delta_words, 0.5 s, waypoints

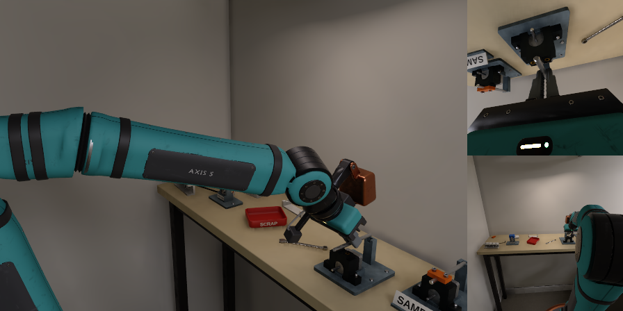R 237 445 804, 53 77 36, -56 0 83, 6. Camera 526, 0 31 95, 100 1 0

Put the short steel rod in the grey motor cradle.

R right 2 down 8 close 6
